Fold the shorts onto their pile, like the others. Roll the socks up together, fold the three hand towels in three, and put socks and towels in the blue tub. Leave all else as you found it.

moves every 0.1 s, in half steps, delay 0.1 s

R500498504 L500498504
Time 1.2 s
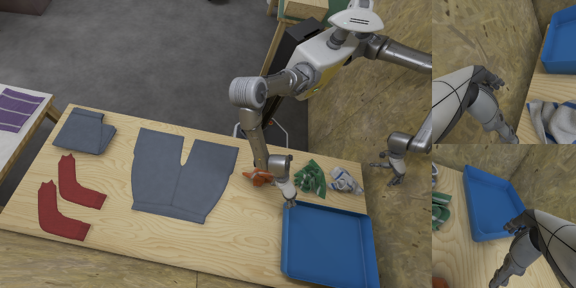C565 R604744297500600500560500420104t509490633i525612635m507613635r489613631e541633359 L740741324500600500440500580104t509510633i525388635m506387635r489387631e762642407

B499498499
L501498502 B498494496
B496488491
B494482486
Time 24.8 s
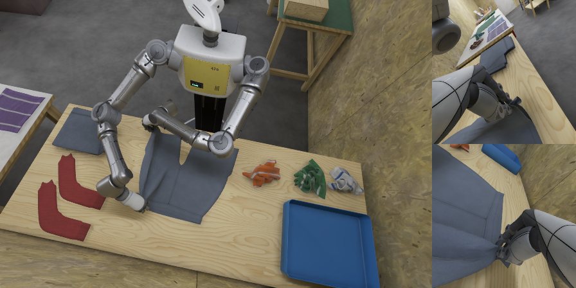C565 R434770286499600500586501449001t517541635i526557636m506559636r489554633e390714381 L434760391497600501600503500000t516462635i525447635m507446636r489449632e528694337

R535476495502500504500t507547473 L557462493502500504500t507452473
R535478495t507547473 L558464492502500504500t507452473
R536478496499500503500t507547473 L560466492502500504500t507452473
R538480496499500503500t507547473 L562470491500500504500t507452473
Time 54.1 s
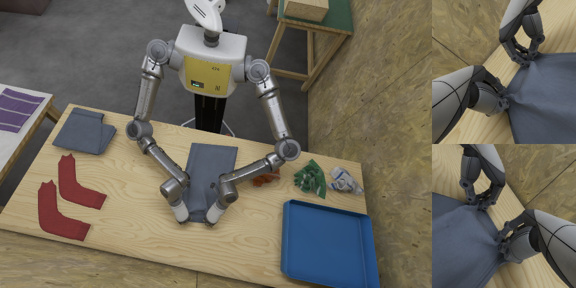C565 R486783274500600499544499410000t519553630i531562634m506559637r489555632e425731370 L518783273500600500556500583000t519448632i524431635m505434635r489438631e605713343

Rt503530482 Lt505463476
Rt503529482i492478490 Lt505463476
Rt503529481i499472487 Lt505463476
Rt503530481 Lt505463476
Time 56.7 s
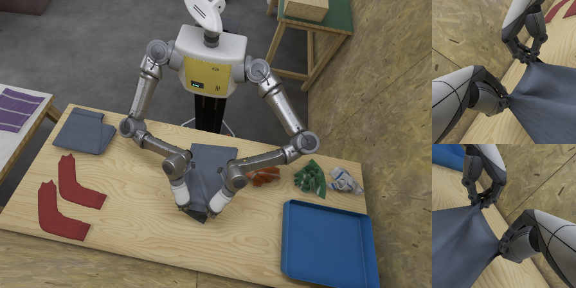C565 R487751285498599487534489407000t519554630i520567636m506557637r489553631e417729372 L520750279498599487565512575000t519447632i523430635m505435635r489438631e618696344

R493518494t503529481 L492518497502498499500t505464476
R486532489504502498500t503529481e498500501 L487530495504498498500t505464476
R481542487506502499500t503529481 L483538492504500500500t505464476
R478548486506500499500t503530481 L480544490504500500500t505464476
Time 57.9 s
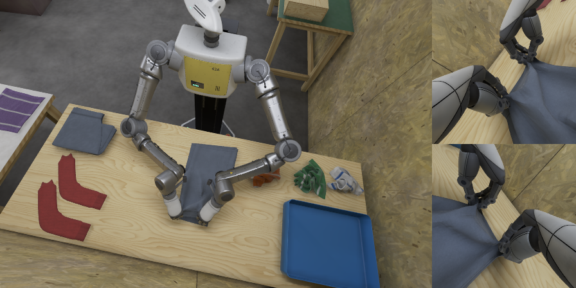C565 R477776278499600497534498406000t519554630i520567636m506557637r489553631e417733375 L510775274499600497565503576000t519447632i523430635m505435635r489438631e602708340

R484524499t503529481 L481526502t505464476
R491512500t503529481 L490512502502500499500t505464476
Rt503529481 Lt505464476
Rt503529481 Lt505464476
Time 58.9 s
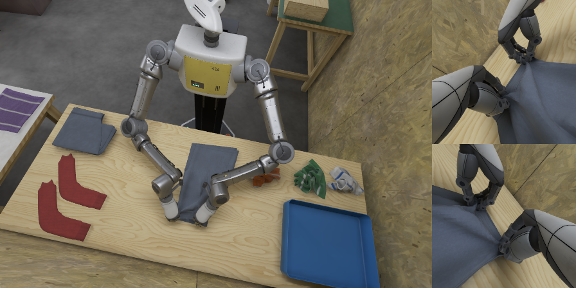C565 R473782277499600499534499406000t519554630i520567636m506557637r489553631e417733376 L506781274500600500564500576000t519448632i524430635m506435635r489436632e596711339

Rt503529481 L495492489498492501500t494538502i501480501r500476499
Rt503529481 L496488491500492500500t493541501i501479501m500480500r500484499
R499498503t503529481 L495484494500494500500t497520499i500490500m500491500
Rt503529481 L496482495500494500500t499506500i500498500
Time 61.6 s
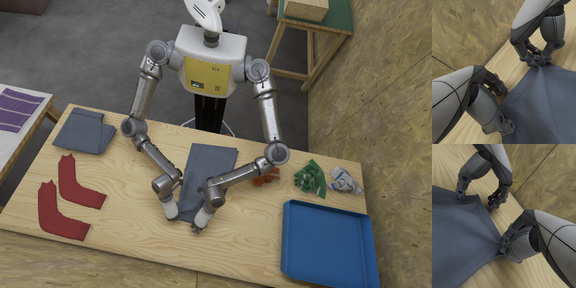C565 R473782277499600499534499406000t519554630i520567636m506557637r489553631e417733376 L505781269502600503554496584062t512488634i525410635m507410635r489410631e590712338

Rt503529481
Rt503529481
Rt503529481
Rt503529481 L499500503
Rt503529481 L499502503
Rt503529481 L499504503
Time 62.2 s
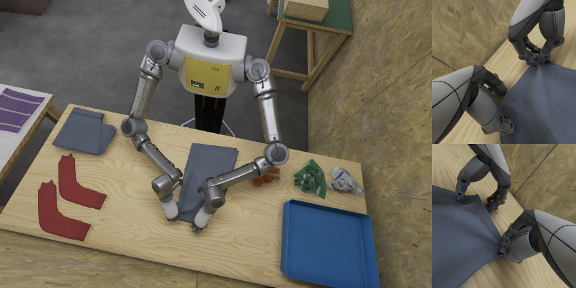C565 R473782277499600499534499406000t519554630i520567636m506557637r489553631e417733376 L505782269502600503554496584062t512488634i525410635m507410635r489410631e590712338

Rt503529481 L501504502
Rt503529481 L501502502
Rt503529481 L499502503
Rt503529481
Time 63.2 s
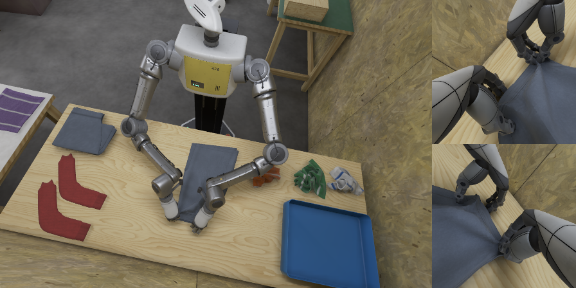C565 R473782277499600499534499406000t519554630i520567636m506557637r489553631e417733376 L505784269502600503554497584062t512489634i525411635m507411635r489410631e590713338

Rt503529481 Lt500499500m500500501
Rt503529481
Rt503529481 Lt500499499i500499500m500499501
Rt503529481 L501508502
Rt503529481 Lt500498499
Rt503529481 Lt500498500
Rt503529481
Rt503529481 L502506504t501496500i500501500m500501500r500502500
Rt503529481 L503506505t501494500i500505500m500505500r500505500
Rt503529481 L503506507t501494501
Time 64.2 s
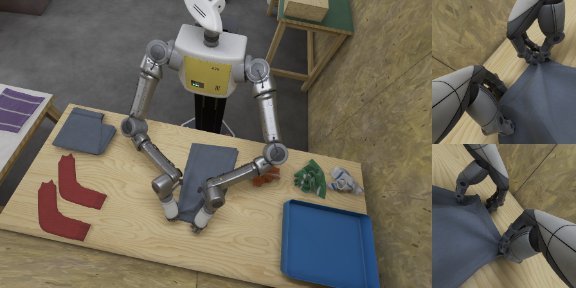C565 R473782277499600499534499406000t519554630i520567636m506557637r489553631e417733376 L505784269501600502554497584060t512488633i525411635m507411635r489411631e590714338

Rt503529481 L504506509r500505500
Rt503529481 L504506509t501495500i500505500m500505500r500505500
Rt503529481 Lt501496500i500505500m500505500r500505500
Rt503529481 L503508507t501496500i500505500r500505500
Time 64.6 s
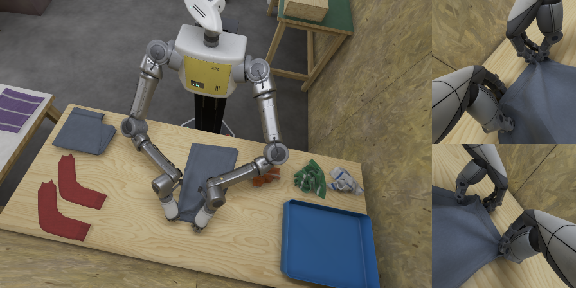C565 R473782277499600499534499406000t519554630i520567636m506557637r489553631e417733376 L505784270502600503554497584050t513483634i525414635m507418635r489418631e591713338

Rt503529481 L504506509t501496500m500505500r500505500
Rt503529481 L504506509t501496500i500505500m500505500r500505500
Rt503529481 L502506510t501496500i500505500m500505500r500505500
Rt503529481 L502506510t501496500i500505500m500505500r500505500
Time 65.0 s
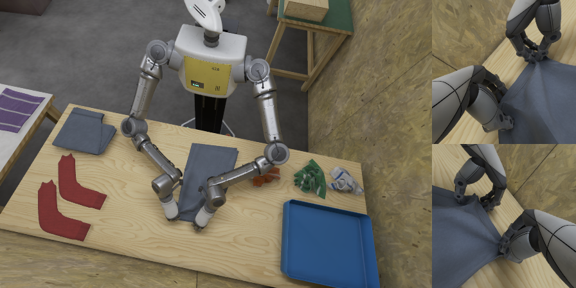C565 R473782277499600499534499406000t519554630i520567636m506557637r489553631e417733376 L506784270502600503554497584043t514480634i525417636m507423635r489424631e591714339

Rt503529481 L504506509t501496500i500505500m500505500r500505500
Rt503529481 L504508509t501496500i500506500m500505500r500505500
Rt503529481 L504508509t501496500i499506500m500505500r500505500
Rt503529481 L504506509i499506500m500506500r500505500
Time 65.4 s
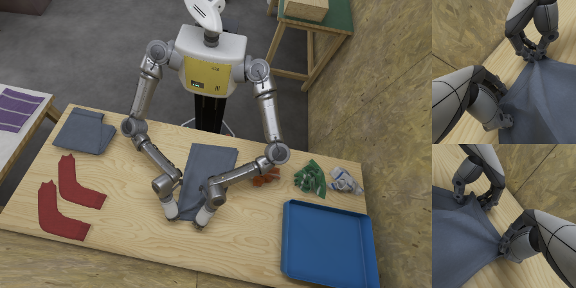C565 R473782277499600499534499406000t519554630i520567636m506557637r489553631e417733376 L506783271502600503554497584034t514476634i525421636m507429636r489431631e593714339

Rt503529481 L504508509t501496501i499507500m500506500r500505500
Rt503529481 Lt501496500i500507499m500506499r500505500
Rt503529481 L504508509t501496500i500508499m500506499r500505500
Rt503529481 L502506510t501494500i500507500m500506500r500505500
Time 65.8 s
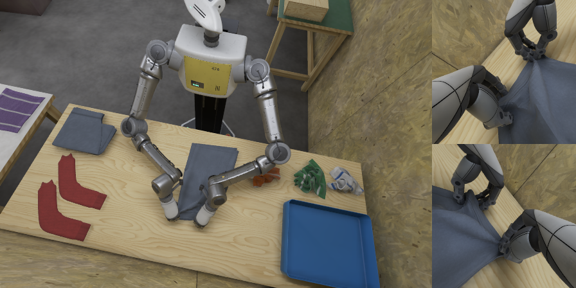C565 R473782277499600499534499406000t519554630i520567636m506557637r489553631e417733376 L507783272502600503554497584026t515473634i525427636m507435636r489436631e593714339

Rt503529481 L502506510i500506500m500505500r500505500
Rt503529481 L504506509t501496501i500506500m500506500r500505500
Rt503529481 L504506509t501495500i500508499m500506499r500505500
Rt503529481 Lt501494500i500508499m500506499r500505500
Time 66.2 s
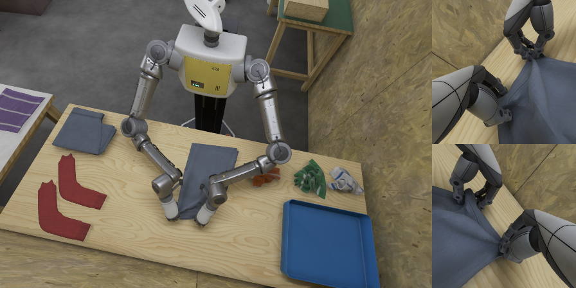C565 R473782277499600499534499406000t519554630i520567636m506557637r489553631e417733376 L507783273502600503554496584015t516468635i525433636m507441636r489442632e594714340

Rt503529481 L501506506t501494500i500507500m500506500r500506500
Rt503529481 Lt501494500i499507500m500506500
Rt503529481 Lt500499499i499508499
Rt503529481 L502508504i499509498m499504498
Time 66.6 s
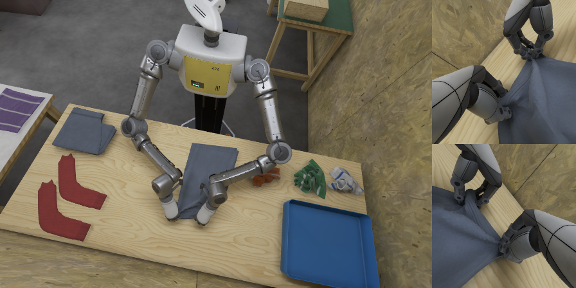C565 R473782277499600499534499406000t519554630i520567636m506557637r489553631e417733376 L507783273502600503554496584007t516466635i525440637m507445637r489448632e594714340

Rt503529481 Li500509498
Rt503529481 Lt501496500i500505499
Rt503529481 Lt502480495i497510496m499507497
Rt503529481 Lt504464486i495518491m499512494
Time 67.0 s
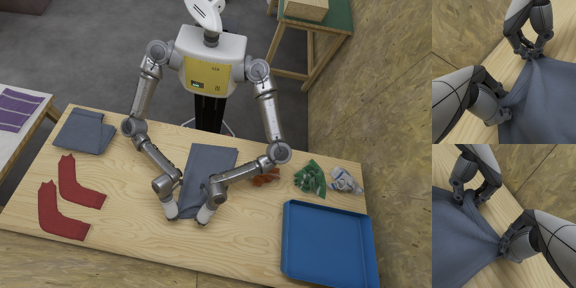C565 R473782277499600499534499406000t519554630i520567636m506557637r489553631e417733376 L507783273502600503554496584006t516467635i526444636m506446636r489449632e594714340

Rt503529481 Lt507452475i493526486m499517491
Rt503529481 Lt506454475
Rt503529481 Lt506455476
Rt503529481 Lt506455476
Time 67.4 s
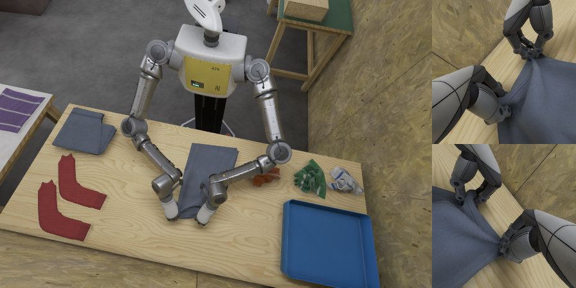C565 R473782277499600499534499406000t519554630i520567636m506557637r489553631e417733376 L507783273502600503554496584001t516463634i525445635m505446636r489449632e594714340

Rt503529481 Lt506455476i494525487
R499496503t503529481 L503504505t506455476i493526487
R500488504t503529481 L503494507498500501500t506455475
R502476508497502499500t503529481 L503482512496502500500t506454475i493526486
R501462513494500501500t503529481 L504464514494502501500t507454475
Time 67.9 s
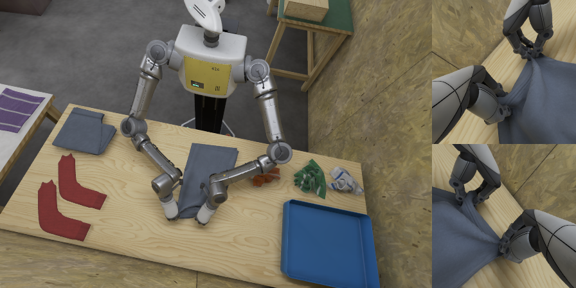C565 R473780277500600499533499406000t519554630i520567636m506557637r489553631e417733376 L508783274501600502554497584001t516463634i525446636m505446637r489449632e595714340

R503454516492500502500t503529481 L503452516492504502500t507454475
R503452516494500501500t503529481 L506448517492504502500t507454475
R502452514494500501500t503529481 L505448515490504502500t507454475
R502452514494500501500t503529481 L505450515490504502500t507454475
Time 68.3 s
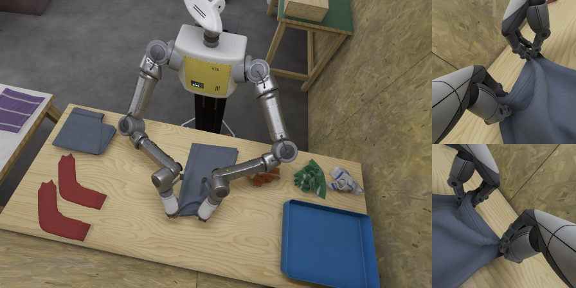C565 R474771280499600494533495406000t519554630i520567636m506557637r489553631e414733377 L509773277500600496556503583001t516463634i525446636m505446637r489449632e600712341

R504452514494500501500t503529481e487486495 L503452516492504502500t507454475
R504452514494500501500t503529481 L503450516492504502500t507454475
R502454514494500501500t503529481 L502452514492504502500t507454475e517478499
R501464513495500503500t503529481 L503460512495502503500t507454475
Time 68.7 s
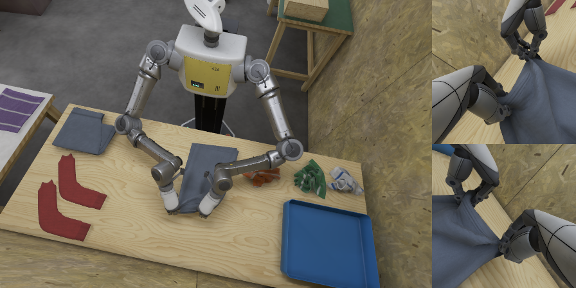C565 R475761282499599489533490406000t519554630i520567636m506557637r489553631e410731377 L509763279499599489558510581001t516463634i525446636m505446637r489449632e605709342

R502474508496500502500t503529481 L502472508496502502500t507454475
R500486504t503529481 L500486504t507454475
Rt503529481 Lt507454475
Rt503529481 L499498503t507454475
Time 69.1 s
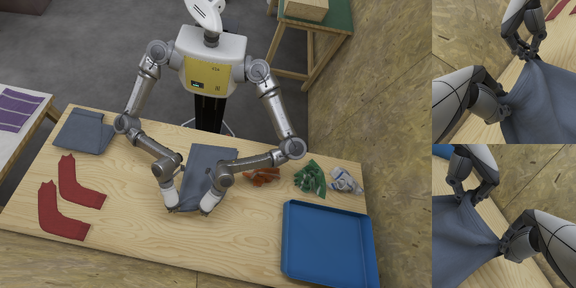C565 R475757283498599487533488406000t519554630i520567636m506557637r489553631e409730377 L510758280498599487559512580001t516463634i525446636m505446637r489449632e608706342

Rt503529481 Lt507454475
R500494504t503529481 L500492504t507454475
R501482511498500501500t503529481 L500478509498500501500t507454475
R501464517496500500500t503529481 L501462515496502500500t507454475
R501446526494500501500t503529481 L500442524494502501500t507454475
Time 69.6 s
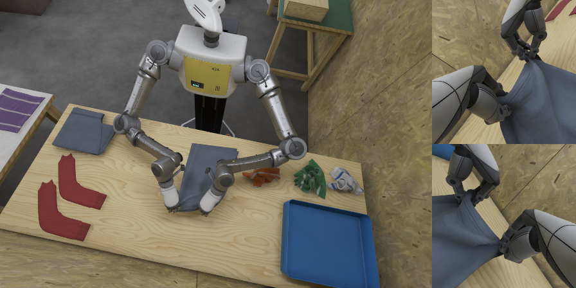C565 R475755284498599486533488407000t519554630i520567636m506557637r489553631e409730377 L510757281498599487559512580001t516463634i525446636m505446637r489449632e608705342

R501434530495500503500t503529481 L500428529494502501500t507454475
R502428532495500503500t503529481 L501424530494500501500t507454475
R502426532494500501500t503529481 L499426531494502501500t507454475e513458494
R499428531t503529481 L498426529494502501500t507454475e510458493
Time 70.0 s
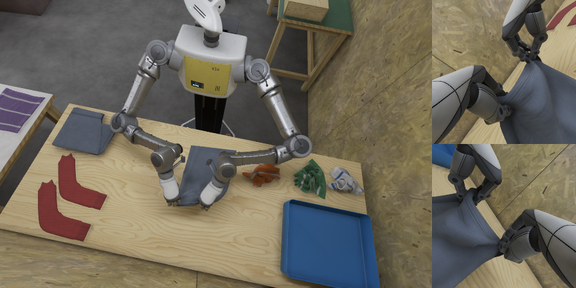C565 R476741290497598481533483407000t519554630i520567636m506557637r489553631e405726377 L510741287497598481559517579001t516463634i525446636m505446637r489449632e613698342

R499428531496500502500t503529481 L498424529496502500500t507454475
R499426531495500503500t503529481 L499424531496500500500t507454475
R499426531494500501500t503529481 L497424532494500501500t507454475
R497428532494500501500t503529481e488468488 L497426532494502501500t507454475
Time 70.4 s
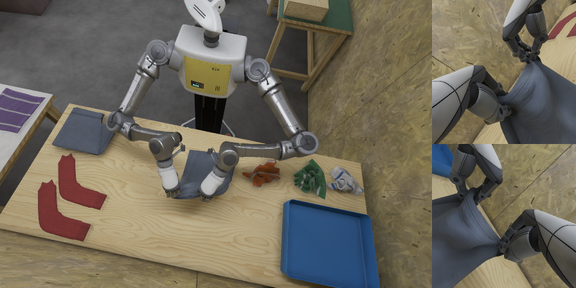C565 R475727295496597478534480408000t519554630i520567636m506557637r489553631e403722375 L510727292496597478560520578001t516463634i525446636m505446637r489449632e614692341

R497426532495500503500t503529481e489464485 L497424530496502500500t507454475
R497426532495498503500t503529481e492462484 L497424530494502501500t507454475
R497428532495498503500t503529481e492464484 L497424532494500501500t507454475
R497428532494500501500t503529481 L497426532494500501500t507454475
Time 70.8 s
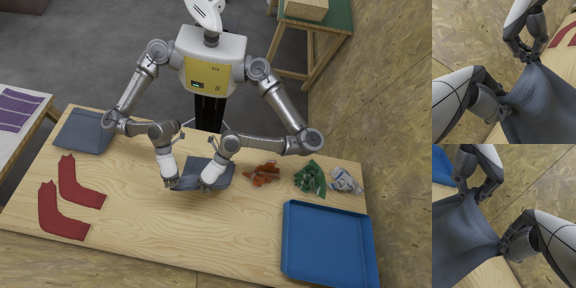C565 R475712302495596473534476409000t519554630i520567636m506557637r489553631e401715372 L509712298495596473560524576001t516463634i525446636m505446637r489449632e615683340

R497426532494500501500t503529481 L496426533494500501500t506454475
R495424531492500502500t503529481 L493424532492500502500t506454475
R493426532492500502500t503529481 L493424532492500502500t506454475e493450494
R493426532494500501500t503529481 L494426534494500501500t506454475
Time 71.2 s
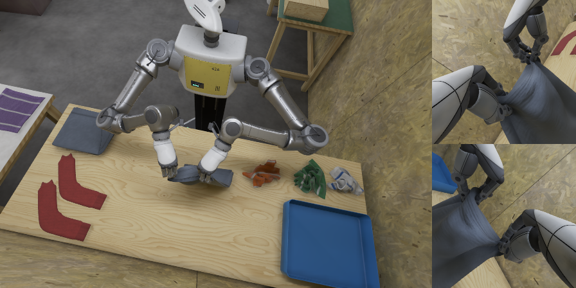C565 R474697308495595468535472411000t519554630i520567636m506557637r489553631e400707369 L508696304494594468560529575001t516463634i525446636m505446637r489449632e614675339

R494426534495500503500t503529481 L494426534494500501500t506454475
R494426534495500503500t503529481 L493424532494502501500t506454475
R493426532492500502500t503529481e484430494 L493424532494500501500t506454475
R493426532492500502500t503529481e461408505 L494426534492500502500t506454475
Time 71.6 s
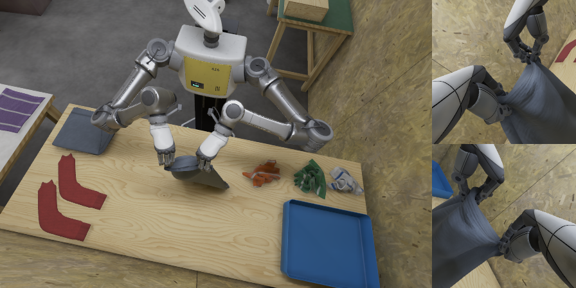C565 R473681314494593463535468412000t519554630i520567636m506557637r489553631e400698365 L507681310493593463560533573001t516463634i526446636m505446637r489449632e612664338

R492430530494500501500t503529481e460406510 L491430533t506454475
R492444526496500500500t503529481e474428510 L493444528496500500500t506454475
R495460518t503529481e481448511 L495460518496500502500t506454475
R498480510t503529481 L498480510t506455475i492527486
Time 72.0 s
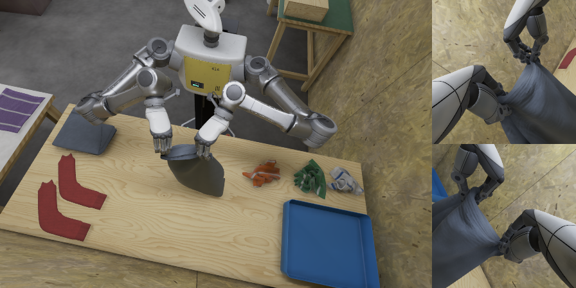C565 R471666320493591458535463414000t519554630i520567636m506557637r489553631e392677367 L505666316493591459559537571001t516462634i526445636m505446637r489449632e608653338

R502494504500500500500t503529481 Lt506455475
Rt503529481 Lt506455475
Rt503529481 Lt507454475
R499498503t503529481 Lt507454475
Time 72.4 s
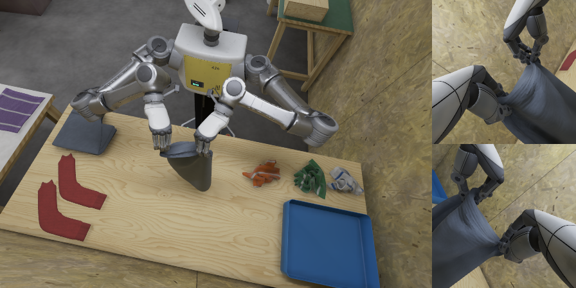C565 R471665320493591459535463414000t519554630i520567636m506557637r489553631e392676367 L505665316492591458559538571001t516463634i526446636m505446637r489449632e608653338

Rt503529481 Lt507454475
Rt503529481 Lt507454475
Rt503529481 Lt507454475
Rt503529481 Lt507454475
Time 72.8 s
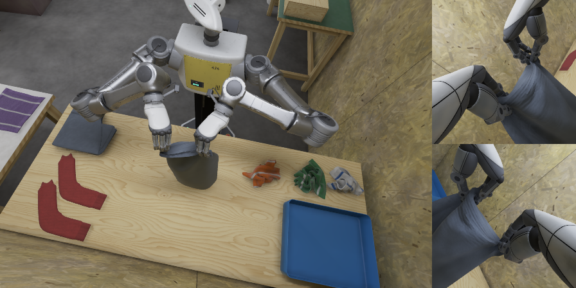C565 R471665320493591459535463414000t519554630i520567636m506557637r489553631e392676367 L505665317492591458559538571001t516463634i526446636m505446637r489449632e608653338

Rt503529481 Lt507454475
Rt503529481 Lt507454475
Rt503529481 Lt507454475
Rt503529481 Lt507454475
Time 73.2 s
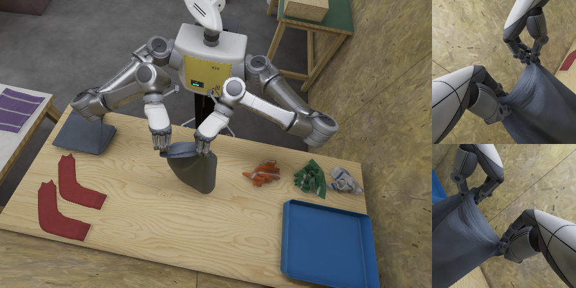C565 R471665320493591459535463414000t519554630i520567636m506557637r489553631e392676367 L505665317492591458559538571001t516463634i526446636m505446637r489449632e608653338

Rt503529481 Lt507454475
Rt503529481 Lt507454475
Rt503529481 Lt507454475
Rt503529481 Lt507454475
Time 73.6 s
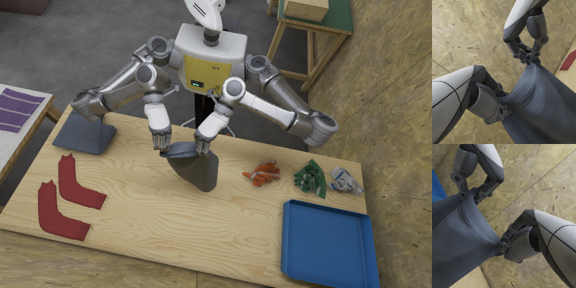C565 R471665320493591459535463414000t519554630i520567636m506557637r489553631e392676367 L505665317492591458559538571001t516463634i526446636m505446637r489449632e608653338

Rt503529481 Lt507454475
Rt503529481 Lt507454475
Rt503529481 Lt507454475
Rt503529481 Lt507454475
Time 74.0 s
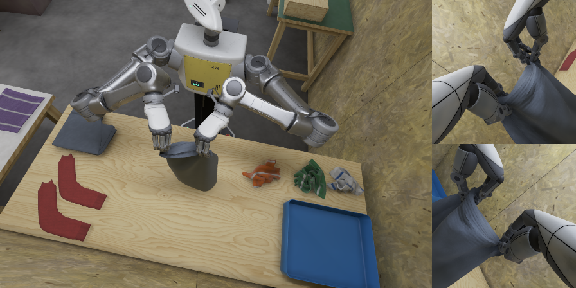C565 R471665320493591459535463414000t519554630i520567636m506557637r489553631e392676367 L505665317492591458559538571001t516463634i526446636m505446637r489449632e608653338

Rt503529481 Lt507454475
Rt503529481 Lt507454475 B499498500
Rt503529481 Lt507454475 B498494500
Rt503529481 Lt507454475 B497489500
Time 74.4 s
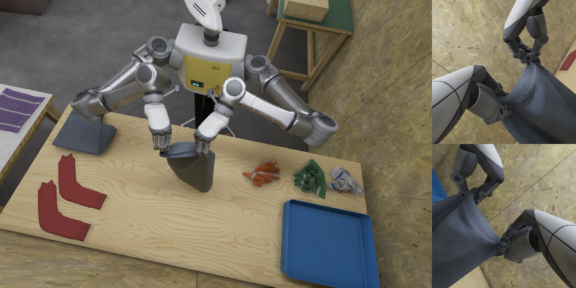C565 R471665320493591459535464414000t519554630i520567636m506557637r489553631e391676368 L505665317492591459559538571001t516463634i526446636m505446637r489449632e608653338

Rt503529481 Lt507454475 B495483500
Rt503529481 Lt507454475 B492477500
Rt503529481 L495496504499500498500t507454475 B490471501
Rt503529481 L496496506t507454475 B489465501
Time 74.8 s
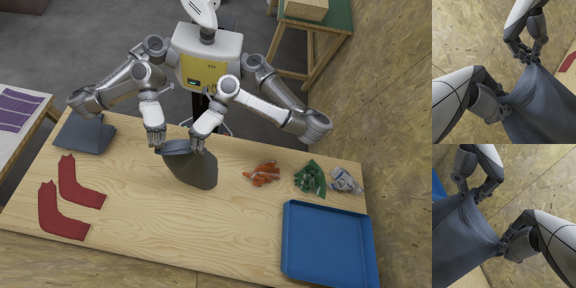C565 R465665323493591459535464414000t519554630i520567636m506557637r489553631e385676371 L499665320492591459559538571001t516463634i526446636m505446637r489449632e602652341

Rt503529481 Lt507454475 B487460500
Rt503529481 Lt507454475 B485456500
Rt503529481 Lt507454475 B484452500
Rt503529481 Lt507454475 B483447501
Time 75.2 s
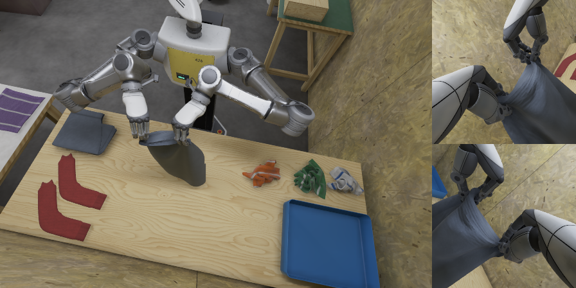C565 R447665333493591459535464414000t519554630i520567636m506557637r489553631e365676382 L482665329493591458559538571001t516463634i526446636m505446637r489449632e582652352

Rt503529481 Lt507454475 B482443501
Rt503529481 Lt507454475 B481440501
Rt503529481 Lt507454475 B479437500
Rt503529481 Lt507454475 B478434500
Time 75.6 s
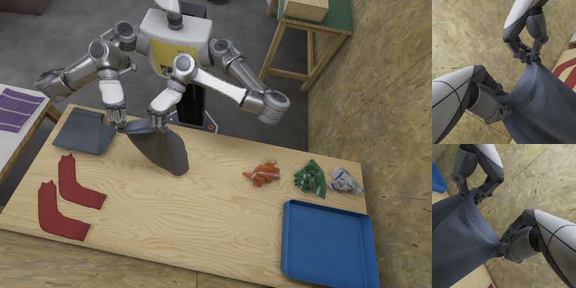C565 R428665344493591459536464414000t519554630i520567636m506557637r489553631e348676390 L462665340493591458559538571001t516463634i526446636m505446637r489449632e565652361

Rt503529481 Lt507454475 B478432501
Rt503529481 Lt507454475 B478430501
Rt503529481 Lt507454475 B477429501
Rt503529481 Lt507454475 B477429500
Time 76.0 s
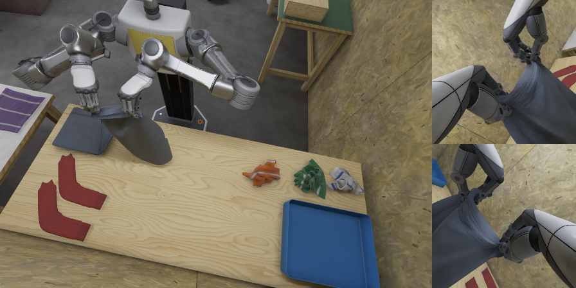C565 R402665358493591458536463414000t519554630i520567636m506557637r489553631e322676404 L436665354493591458559538571001t516463634i526446636m505446637r489449632e538652376

Rt503529481 Lt507454475 B477429500
Rt503529481 Lt507454475 B477429501
Rt503529481 Lt507454475 B477429501
Rt503529481 Lt507454475 B477431501
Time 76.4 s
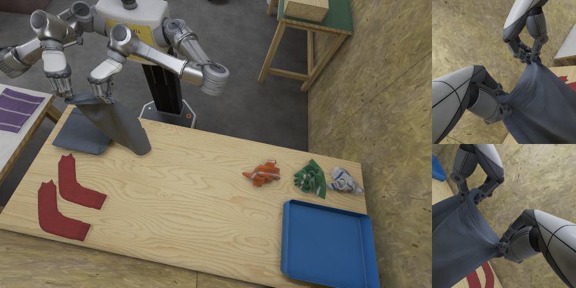C565 R373665373493591459536463414000t519554630i520567636m506557637r489553631e293676419 L407665369493591458559538572001t516463634i526446636m505446637r489449632e510652391

Rt503529481 Lt507454475 B478432501
Rt503529481 Lt507454475 B479435501
Rt503529481 Lt507454475 B480438500
Rt503529481 Lt507454475 B481442500
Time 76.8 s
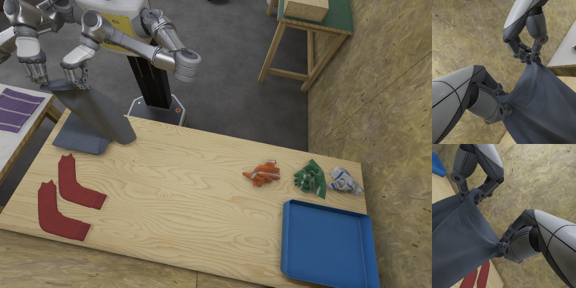C565 R343665389493591458536463414000t519554630i520567636m506557637r489553631e261676436 L377665385493591458559538572001t516463634i526446636m505446637r489449632e478652409

Rt503529481 Lt507454475 B482445500
Rt503529481 Lt507454475 B483448501
Rt503529481 Lt507454475 B484452501
Rt503529481 Lt507454475 B486457500
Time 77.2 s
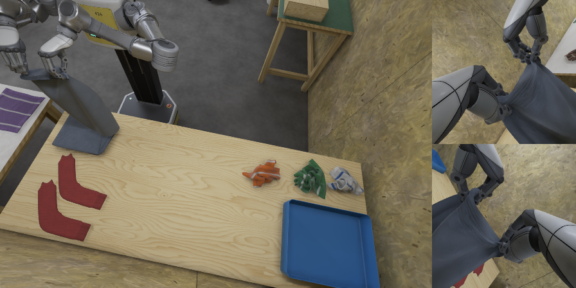C565 R324665399493591458536463414000t519554630i520567636m506557637r489553631e245676445 L358665395493591458559538572001t516463634i526446636m505446637r489449632e462652417

Rt503529481 Lt507454475 B488463500
Rt503529481 Lt507454475 B490468500
Rt503529481 Lt507454475 B491473501
Rt503529481 Lt507454475 B493479501
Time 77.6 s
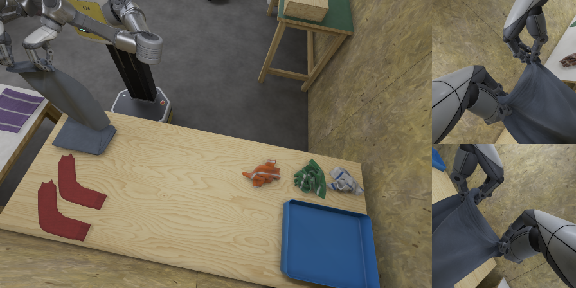C565 R309665407494591458536463414000t519554630i520567636m506557637r489553631e229676453 L343665403493591458559538572001t516463634i526446636m505446637r489449632e446652425

Rt503529481 Lt507454475 B495485500
Rt503529481 Lt507454475 B497490500
Rt503529481 Lt507454475
Rt503529481 Lt507454475
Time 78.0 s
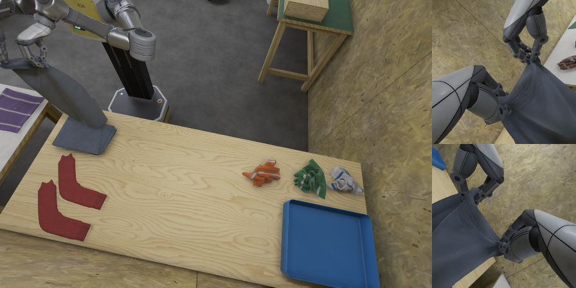C565 R302665410494591458536463414000t519554630i520567636m506557637r489553631e223676456 L336665407493591458558538572001t516463634i526446636m505446637r489449632e440652429

Rt503529481 Lt507454475
Rt503529481 Lt507454475
Rt503529481 Lt507454475
Rt503529481 Lt507454475
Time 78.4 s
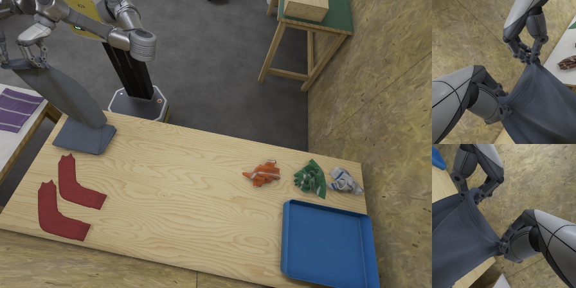C565 R303665410493591459536464414000t519554630i520567636m506557637r489553631e223676456 L337665406493591458558538572001t516463634i526446636m505446637r489449632e440652429

Rt503529481 Lt507454475
Rt503529481 Lt507454475
Rt503529481 Lt507454475
Rt503529481 Lt507454475
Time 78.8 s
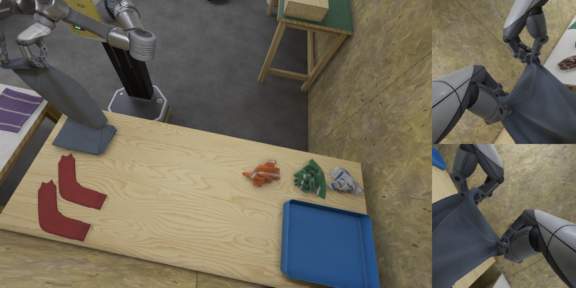C565 R303665410493591458536463414000t519554630i520567636m506557637r489553631e223676456 L337665407493591458558538572001t516463634i526446636m505446637r489449632e440652429

Rt503529481 Lt507454475
Rt503529481 Lt507454475
Rt503529481 Lt507454475
Rt503529481 Lt507454475
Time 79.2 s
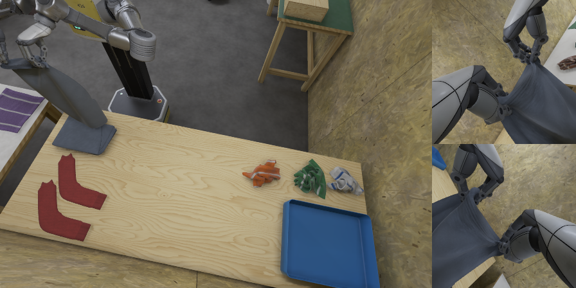C565 R303665410493591458536463414000t519554630i520567636m506557637r489553631e223676456 L337665407493591458558538572001t516463634i526446636m505446637r489449632e440652429

Rt503529481 Lt507454475
Rt503529481 Lt507454475
Rt503529481 Lt507454475
Rt503529481 Lt507454475
